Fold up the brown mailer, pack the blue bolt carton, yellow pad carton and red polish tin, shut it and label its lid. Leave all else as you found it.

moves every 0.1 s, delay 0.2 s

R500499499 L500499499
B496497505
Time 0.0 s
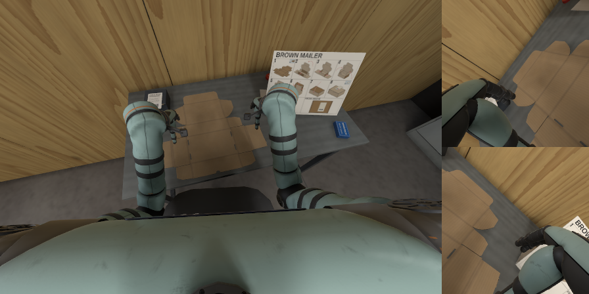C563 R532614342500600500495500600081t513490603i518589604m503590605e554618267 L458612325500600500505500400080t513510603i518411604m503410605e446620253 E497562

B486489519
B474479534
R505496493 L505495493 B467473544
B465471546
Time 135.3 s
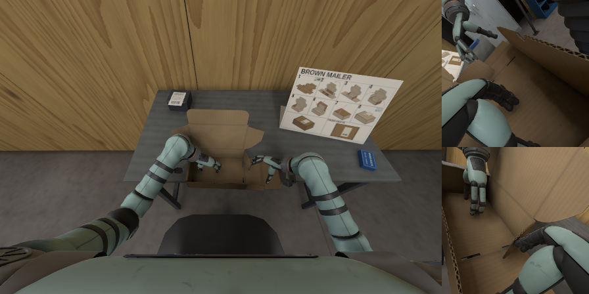C556 R542642314467593487453496588081t513489603i518587605m504589605e588618231 L485652321501600500400501504060t513497604i518424606m504425605e426618263 E500553

R503501484498518498500
R498500481499518499500
R492500487500518500500 Lm500493501
R488500497500519500500e472505484
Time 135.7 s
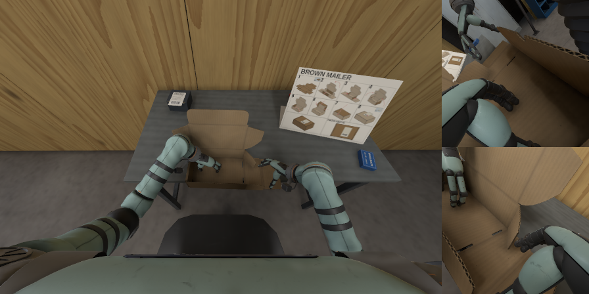C556 R545642308466594493480500598081t513489603i518588605m504589605e581620219 L485652321501600500400501504059t513497605i518424606m503425605e426618263 E500553

R488500504499519499500e483504496 Lt500499500m500497501
R491499510499518499500e491503503 Lt501496500i499503500m500501500
R498499514500517500500e496502508 Lt501491500i499506500m500503500
R502500517500516500500e501503514 Lt501489500i499507500m500504500
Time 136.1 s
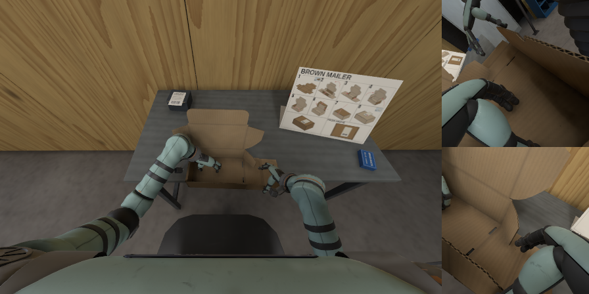C556 R540642307466594502508500600081t513489603i518588604m504589605e572621215 L485652321500600500400500504059t512497605i518424606m503425605e427618263 E500553

R497500521500508498500e504504524 Lt501491500i500506500m500502500
R489499523500499496500e501504530 Lt501493500i500504500
R481499517499491495500e500503528 Lt501494500i500503500m501500500
R475499510499486495500 Lt501495500i500502500
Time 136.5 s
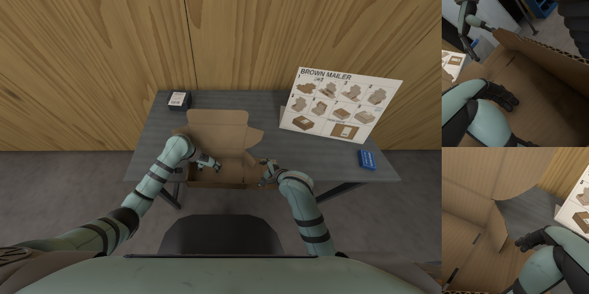C556 R539642315468595508525500597081t512489603i518589604m504589605e573623225 L485652321501600500400501504059t512498604i518425605m503426605e426618264 E500553

R472499505500486496500 Lt500496501i500501501
R470499503500490497500t501501501
R469499502499495497500e495501519 Lt500497501m500499501
R468498502499498497500t503501500e500499524 Li499500500
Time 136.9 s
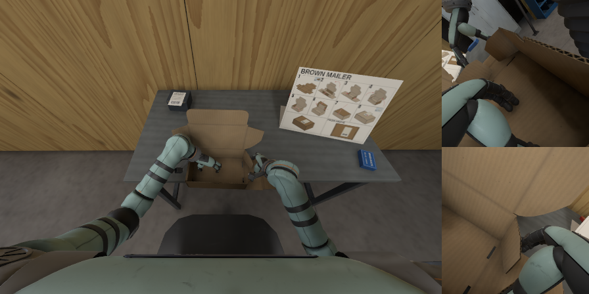C556 R529642319474597502507500600081t511489603i518589604m504589605e571623234 L485652321501600500400501504060t512498604i518425605m503426604e426618263 E500553

R468499502500500498500t504500500e500498525 Lt501496500i500501500
R471499501500500498500e498498523 Lt501493500i500502500m500501500
R483499501t504499500e498499514 Li500503500
Ri501502499 Lt501494500i500502500
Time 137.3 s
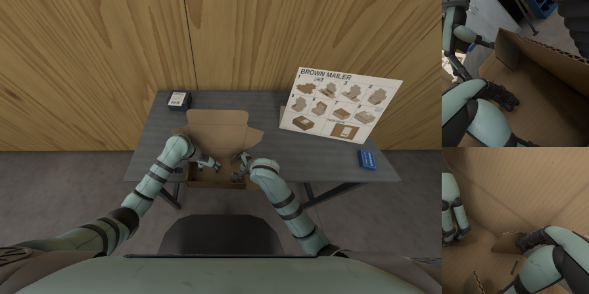C556 R516642319479598501504500600081t512491603i517588605m504589605e570623244 L485652321501600500400501504060t512498604i518425606m504425605e426618263 E500553

Lt500496500i500502500m500501500
Rt501498500i501503499 Lt500497500i500501500
Rt501498499 Lm500500501
Lt500498501
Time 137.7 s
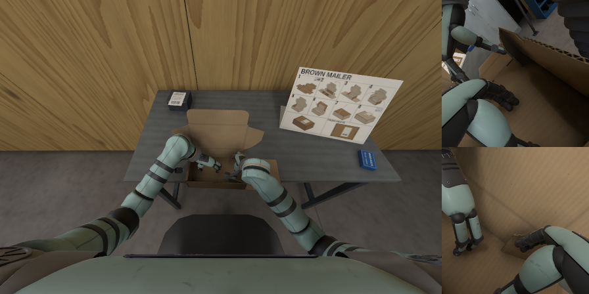C556 R513642319479598501504500600081t514491604i518587605m504589605e570623245 L485652321501600500400501504060t512498604i518425605m504425604e426618263 E500553

Rt500498499i500503499
Rt499498499
R505500500
R523499500
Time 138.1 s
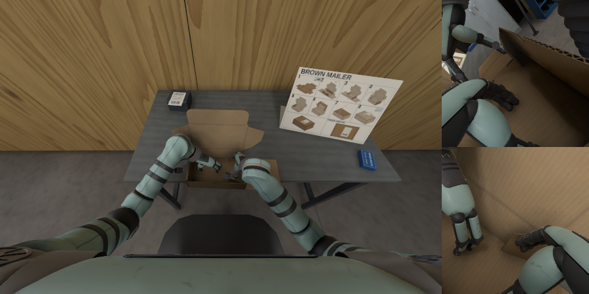C556 R513642319479598501504500600081t515490603i518590604m504589605e570623245 L485652321501600500400501504060t512498604i518425605m504425605e426618263 E500553

R539499499t500498500 Li500499500
R543498497e536491487
R540498495501499500500t499500500i499500500e537489485
R533499491506496500500i500499500e539485478
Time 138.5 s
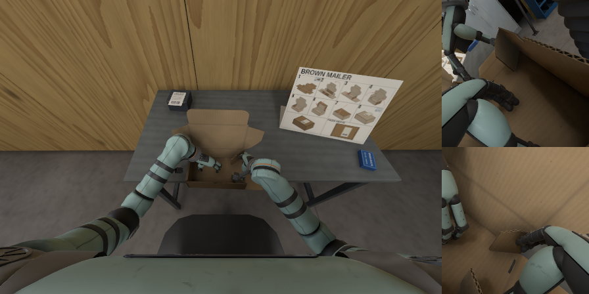C556 R525642319479598501504500600081t514488603i518591604m504589605e582620241 L485652321501600500400501504060t512498604i518425605m504425605e427618263 E500553

R527499487511493500500
R521498484513491501500t500501500i500499500
R516499481514490501500
R513502478515491501500
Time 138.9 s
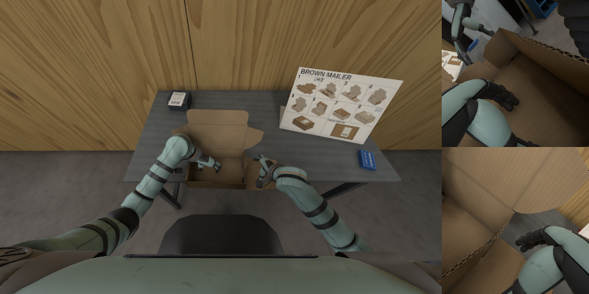C556 R539641314478597511496488599081t513489603i518590604m504589605e599612229 L485652321501600500400501504060t512498604i518425605m504425605e426618263 E500553

R510505475515492502500
R507508473516492502500
R505510472517493503500
R504512471516494503500
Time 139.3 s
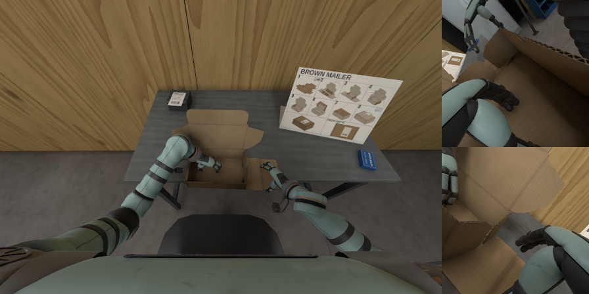C556 R544642304474592529483466593081t513490603i518589604m504589605e606603210 L485652321501600500400501504060t512498604i518425605m504425605e426618263 E500553

R504515471516494503500
R501519472516495503500
R498525474516496503500
R495533478516498504500
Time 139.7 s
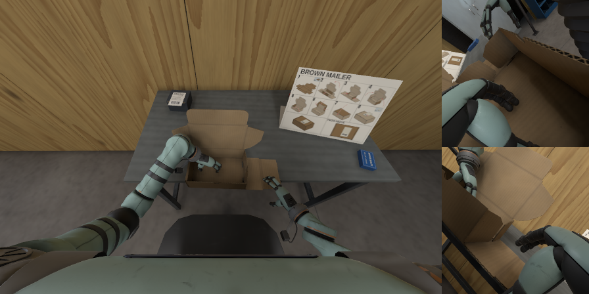C556 R546648292466581548477443579081t513490603i518589604m504589605e595600191 L485652321501600500400501504060t512498604i518425605m504425605e426618264 E500553

R492539485515499505500
R491540497512500505500
R493534506508500504500
R496518506
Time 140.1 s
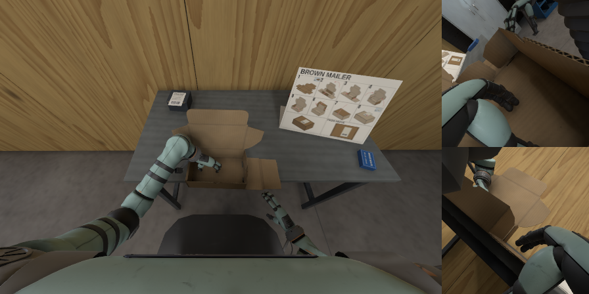C556 R544663284460565565479425562081t513490603i518589604m504589605e577608189 L485652321501600500400501504060t512498605i518425605m503425605e427618264 E500553

R498504502500500500500
R499499501
hold
hold
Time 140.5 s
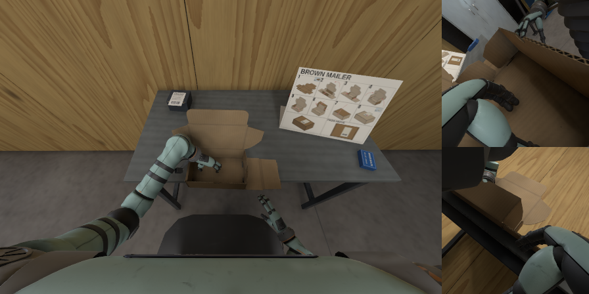C556 R543669285459560568481421558081t513490603i518589604m504589605e575611193 L485652321501600500400501504060t512498605i518425605m504425605e426618263 E500553

hold
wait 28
R500499514
R501497526500499500500
R502491523500496501500
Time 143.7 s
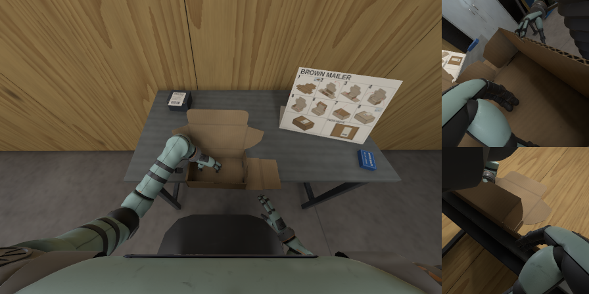C556 R543669286459561568481421558081t513490603i518589604m504589605e575612194 L485652321501600500400501504060t512498605i518425605m503425605e426618264 E500553

R503485515499492502500
R503481510499488502500m500501500
R502480507499485502500
R501482505498483503500
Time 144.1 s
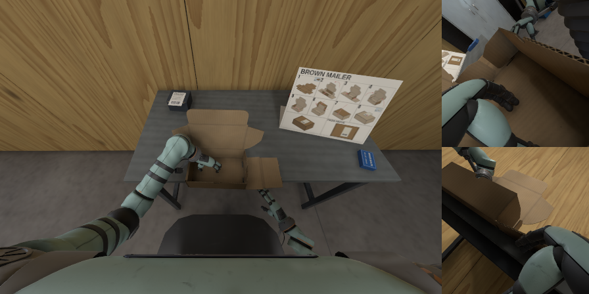C556 R544665294452560564477421557081t513490603i518589604m504588605e585612201 L485652321501600500400500504060t512498605i518425605m503425605e426618263 E500553

R499482505498482503500m499503499
R496480506497482501500
R494480507497482498500
R492481507497483496500m500501500
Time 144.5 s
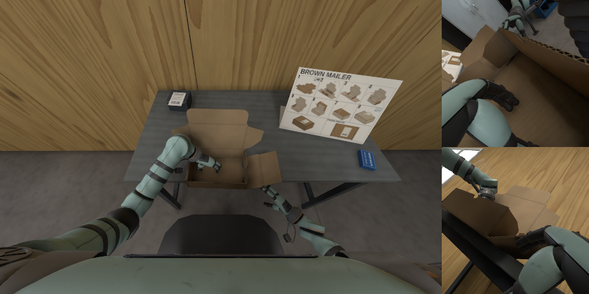C556 R544657296435560548466421552081t513490603i517588604m503589605e601607211 L485652321501600500400501504060t512498605i518425605m504425605e426618263 E500553

R491483506497483495500m500499500
R489485506497484492500i501504499
R487485506497485491500t499505502i501499501m500496501
R488485506498487491500i501498501m500494501
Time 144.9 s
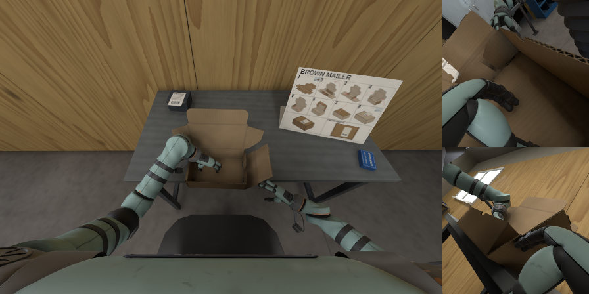C556 R540650297430566527448427544081t513490603i517586605m503590605e614599225 L485652321501600500400501504060t512498605i518425605m504425605e426618263 E500553

R490485506500490491500t500507502i501497501m500499501
R492485507501493493500t500511502i501495501m500499500
R494484507501494495500t500517501i500492501m500497500
R495483507501494496500t501524500i500488501m500493500
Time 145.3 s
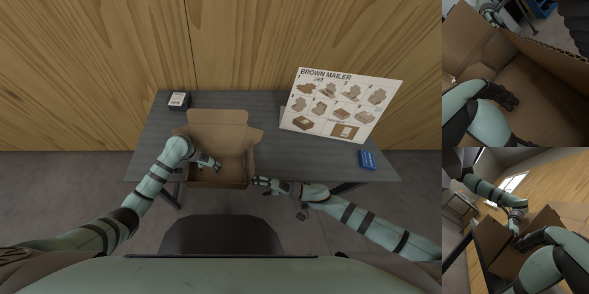C556 R536644299437576515431436535076t513496605i517581606m503587606e620591239 L485652321501600500400501504060t512498605i518425605m504426605e426618263 E500553

R494483508502494496500t501526498i500486500m500492500
R490484510504494495500t501519497i500488499m500493500
R487486512505493494500t499487499i500505498m500494499
R484488514507493493500t499475500i500514498m500503499
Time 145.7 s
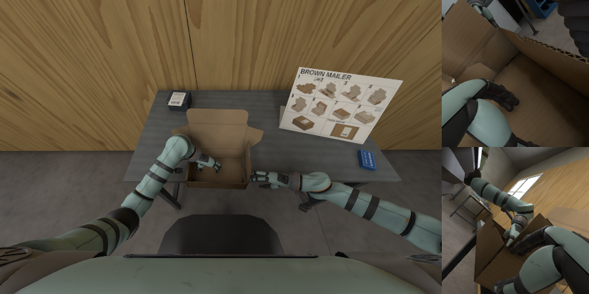C556 R534637302441580512424440527037t513522605i517566607m503577606e623585248 L485652321501600500400501504060t512498605i518425605m504426605e426618263 E500553

R482492515508493493500i500514499m500508500
R480496516509494492500i500518499m500510500
R480500518510496491500t500499499i501514499m500501500
R483504518511500491500t500499499i501511498m501500500
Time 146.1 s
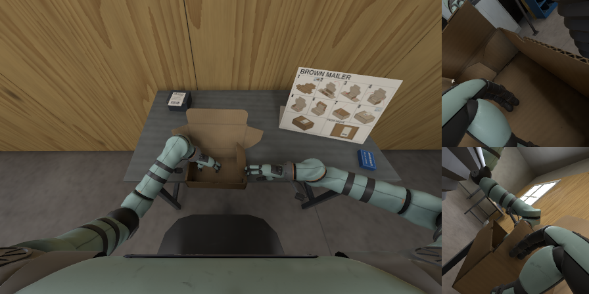C556 R527633308448584515416446512058t512503605i517570606m503577605e621580262 L485652321501600500400501504060t512499605i518426605m504426605e426618263 E500553

R486507517512503491500m500499500
R487508516513504490500t500499500i500503499
R491508515513505490500i500499500
R497505511508504493500i499497501m500499501e483467537
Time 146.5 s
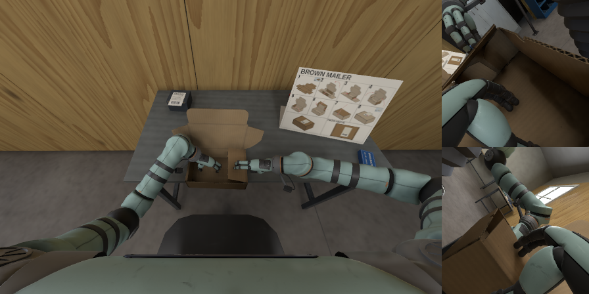C556 R521636316460586531410457504067t512501604i518584604m504578605e616573278 L485652321500600500400500504060t512498605i518425605m504425605e426618263 E500553

Ri499496502
R501500501i499494501
Ri500494501
Ri500494501
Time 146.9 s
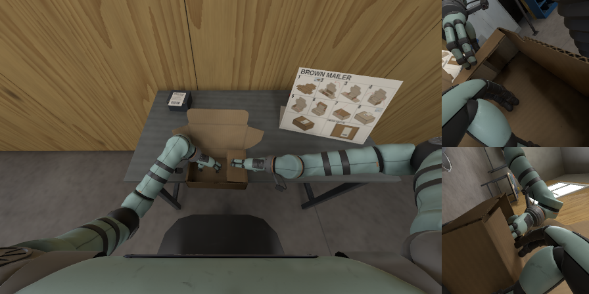C556 R520638319468586541407463504067t513501604i518583605m503578606e613565286 L485652321500600500400500504060t513498605i518425605m504425605e427618263 E500553

Ri500495501
Ri500495501
hold
Ri500496500
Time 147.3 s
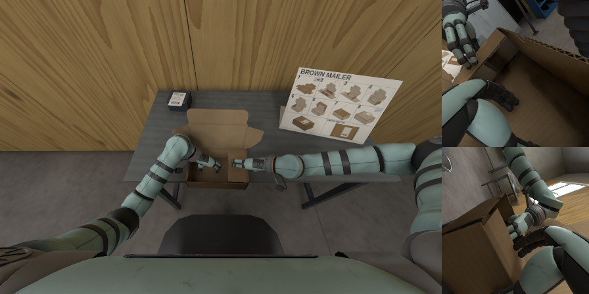C556 R521638319468586540407463504064t513501604i518578605m503577606e613565287 L485652321501600500400501504060t512498605i518425605m504425605e426618263 E500553

hold
R498501502501500498500t500502501m500498500
R495505505504501495500t500506500i500499500m500499499
R493508507505502492500t501512500i500496500m500497499
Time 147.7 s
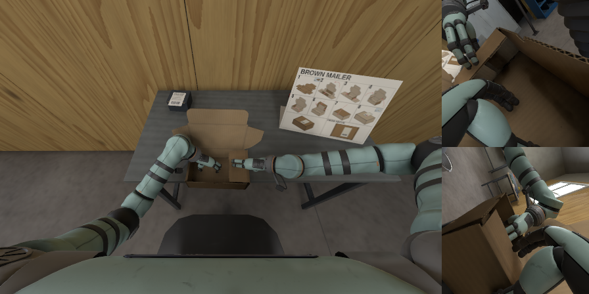C556 R520638319468586541407464504063t513501604i518576605m503577606e612564288 L485652321501600500400501504060t512498605i518425605m504425605e426618263 E500553

R495510506503502489500t501521498i500489500m500494499
R498510504501501488500i500488500
R500508502500500491500t501518498i500487499m500493500
R500508502500500493500t502519497i499486498m500493499
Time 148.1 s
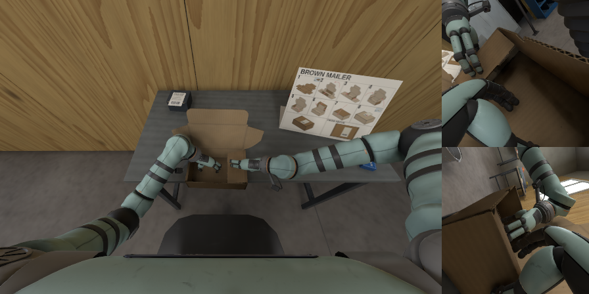C556 R519641322480587546403476504050t512509604i518572605m503573605e602558298 L485652321501600500400501504060t512498605i518425605m504425605e426618263 E500553

R499508502500500494500t503520497i499485498m500492499
R499507501499500495500t503521496i500486498m500492499
R499505501499500495500t504522495i500488498m500493500
R498505501499500495500t505523494i500488497m500494499
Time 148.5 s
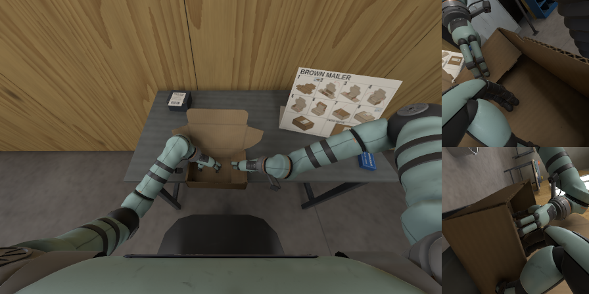C556 R521645322490588546401486504034t511517604i517562605m503564604e597555302 L485652321501600500400501504060t512498605i518426605m504426605e426618263 E500553

R498505501499499495500m500495500
R498505500499499495500t506522493i500490497m500496499
R498505500497500496500t506521494
R499506501494500496500t506519495
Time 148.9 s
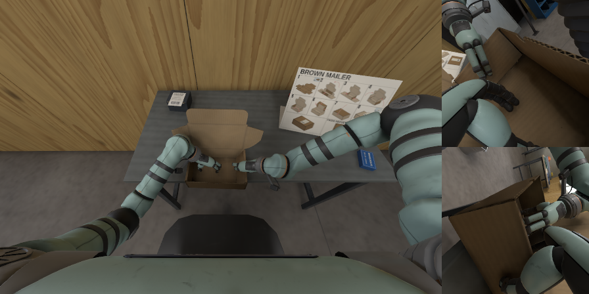C556 R522646322497589546400494504020t511524603i518555604m503556603e593552305 L485652321501600500400501504060t512499605i518426605m504426605e426618263 E500553

R501508501492500496500t506517495i500492498
R502509501491500496500t504519493i500489497
R503511501490500496500t504520493m500497500
R504512501490500496500
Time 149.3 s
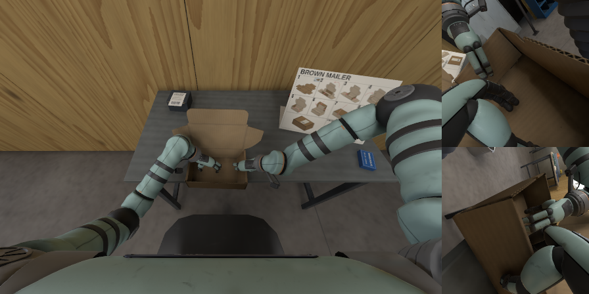C556 R523647322502592539400501504019t511525603i517558604m503557603e589547308 L485652322501600500400501504060t512498605i518425605m503425605e427618264 E500553

R504513500490500497500i500487497 L498510500
R503514500490501497500 L498511500i500501500
R503514500489501497500 L499512500
R504514500489501498500
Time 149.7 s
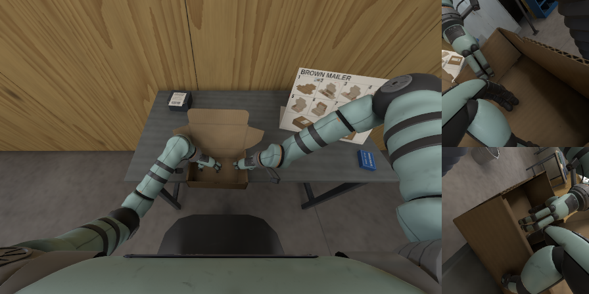C556 R524648323505596527400505504020t510526602i517559604m503559604e586544309 L486652322500600500400500504060t512497605i518424605m503425605e427618264 E500553

R504515499489500498500 L498513500
R504515499490500498500 L498514500
R506514498494500500500 L497514500
R508513498497500501500 L495514500
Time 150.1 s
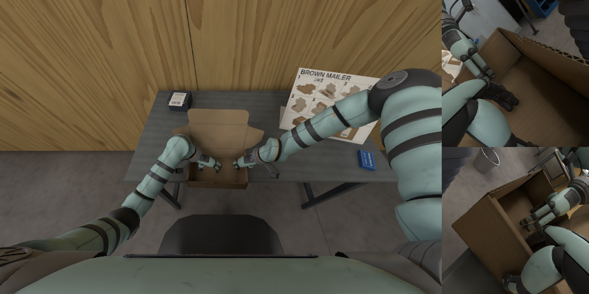C556 R524649323507599514400506504022t510526602i517560604m503561604e583543310 L486652322500600501400500504060t512498604i518425605m503425605e427618264 E500553

R509512498498500502500 L495514501
R509511498499500502500 L494514501i500501500
R510510498499500501500 L494514500t501500500
R510510498498500501500 L494514500
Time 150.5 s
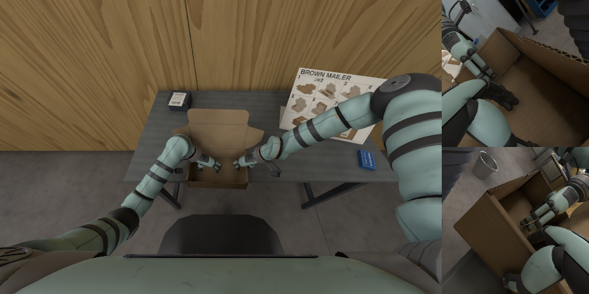C556 R525649322502599512400502504021t510530602i517563604m503563605e589547308 L485652322500600501400500504059t512496604i518424605m504423605e427618264 E500553

R510509498498500502500t504513494m501489497 L493514500
R511508498499500502500t504512495i500480496 L493514500
R512508498499501501500 L494514500
R512507498499501501500 L493514500
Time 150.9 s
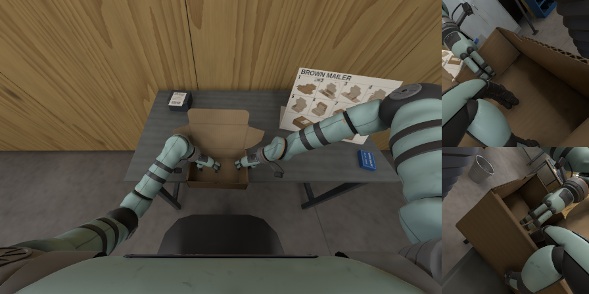C556 R526649322497599511400497504020t511533601i517566605m503566605e595550305 L484652322500600501400500504057t512491604i518425605m504419605e426618263 E500553

R513506498499500501500 L493514500
R513506498499500501500 L494514499
Rt503507497
hold
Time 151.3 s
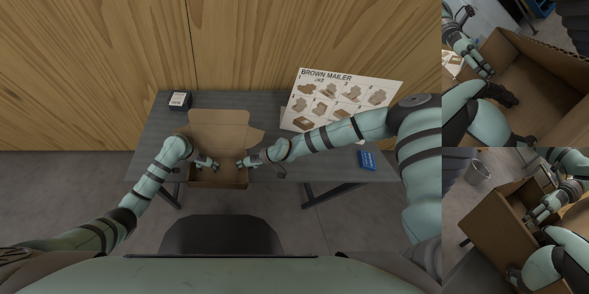C556 R528649322493599511400492504020t512537600i516569605m503569606e599552302 L483652322501600500400501504051t513486603i518425605m504418605e426618263 E500553

hold
R505506499499501497500t502503499i501477496m501484497 L500514499
R502507499499501496500t502498500i501480497m501486497 L504514499
R499507498499500495500t501496501i501483498m500488498 L505514499
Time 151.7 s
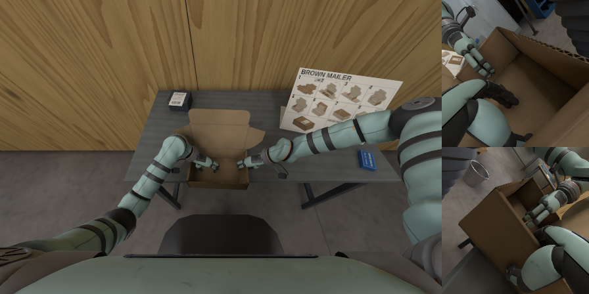C556 R528649322492599511400492504020t512538599i516570605m503570606e599552302 L483652322501600500400501504051t512485603i518425605m503419605e426618263 E500553

R498508498499500495500t501495502i500486499m500490499 L505514499
R498508498499500495500t501496502i500489499m500493499 L503514500
R500508499499500494500t501497501i500492499
R501507500499500494500i501494500m501497500 L500514499
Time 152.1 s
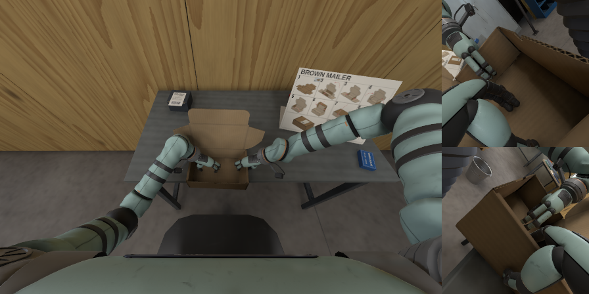C556 R525650322498599512400497504022t512529602i517564605m503564605e592549306 L485652322501600500400501504052t513494604i518430605m504427605e427618264 E500553

R502507500499500495500i501495500m501498500
R502506500498500496500
Rt500499500m500498500
Ri500495499
